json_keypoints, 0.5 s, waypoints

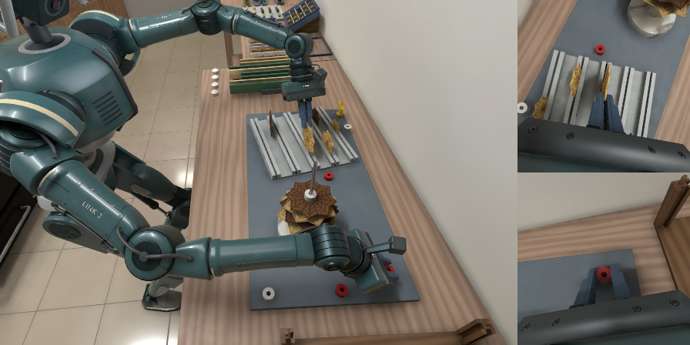R 737 -393 40, 72 8 -69, 11 -99 0, 24. L 621 20 119, 10 -44 -89, -98 -20 -1, 4. Base. Camera 472 -644 635, 0 68 -73, 100 -4 -4
{"right": {"points": [650.9, -402.5, 123.4, 734.6, -371.3, 40.3, 739.6, -414.6, 40.6]}, "left": {"points": [609.4, 72.9, 225.8, 609.7, 18.1, 118.4, 632.9, 22.9, 118.6]}, "base": [0.0, 0.0, 0.000]}

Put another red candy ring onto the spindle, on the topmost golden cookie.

{"right": {"points": [567.7, -359.2, 297.5, 643.2, -312.3, 214.4, 656.4, -350.0, 214.7]}, "left": {"points": [511.9, 38.1, 270.9, 567.3, -15.2, 177.9, 589.0, -12.3, 192.9]}, "base": [-0.2, -0.2, 0.000]}
